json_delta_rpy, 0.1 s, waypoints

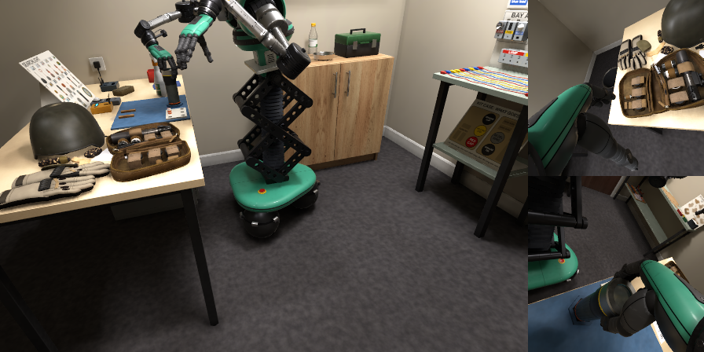R 459 -7 906, 0 1 -100, -65 76 0, 52, tips 15 12 124, 24 79 126, 6 80 125, -10 43 56, -22 42 51. L 346 478 1032, 0 1 -100, -85 -53 -1, 96, tips 15 12 123, 21 -106 124, 4 -106 125, -12 -107 122, -28 -104 102. Base. Camera 388 1541 1207, -19 -84 -51, -97 25 -5

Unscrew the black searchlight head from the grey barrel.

{"right": {"position": {"x": -0.9, "y": -0.2, "z": -0.4}, "rotation": {"roll": -0.5, "pitch": 0.0, "yaw": 52.1}, "grip": 0.39, "thumb": {"thumb_x": 1.5, "thumb_y": 23.9, "thumb_z": -4.1}, "index": {"index_x": -1.1, "index_y": -12.3, "index_z": -2.1}, "middle": {"middle_x": -0.2, "middle_y": -12.6, "middle_z": -3.0}, "ring": {"ring_x": 0.4, "ring_y": -1.4, "ring_z": 0.7}, "little": {"little_x": 0.5, "little_y": -0.4, "little_z": 0.3}}, "left": {"position": {"x": -0.3, "y": 0.1, "z": -0.1}, "rotation": {"roll": 0.0, "pitch": -0.1, "yaw": -0.5}}, "base": {"forward": 0.1, "left": 0.0, "turn_left": 0.0}}
